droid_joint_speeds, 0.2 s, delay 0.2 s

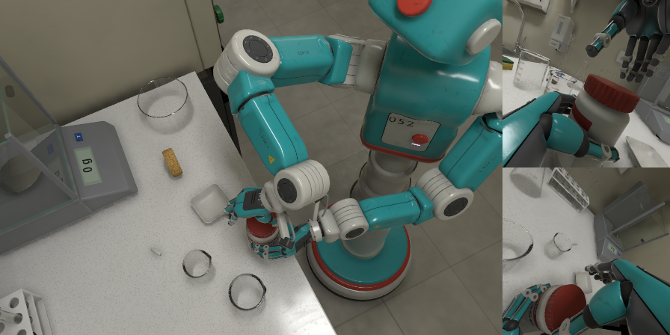R joints -43 141 49 103 89 -98 130, 364 -221 1039, 1 -2 -100, 19 -98 2, 63, tips 9 -17 78, 14 67 83, 3 69 83, -9 70 80, -18 67 68. L joints 33 -10 -52 81 12 -17 83, 354 -213 967, 0 -99 -14, -99 2 -15, 52, tips 11 6 82, 13 -57 83, 2 -56 84, -8 -57 81, -19 -55 72. Torso joints 360. Camera 593 -73 1711, -43 -24 -87, -34 94 -9

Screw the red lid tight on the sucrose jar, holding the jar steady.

[0.35, -0.36, -0.02, 0.16, -0.15, 0.04, -0.66, 0.00, 0.001, 0.008, 0.002, 0.000, 0.000, 0.000, 0.000, 0.000, 0.000, 0.000, 0.000, 0.000, 0.000, 0.000, 0.000, 0.00, 0.00, 0.00, 0.00, 0.00, 0.00, 0.00, 0.40, -0.005, 0.001, 0.000, 0.000, 0.000, 0.000, 0.000, 0.000, 0.000, 0.000, 0.000, 0.000, 0.000, 0.000, 0.000, 0.000]
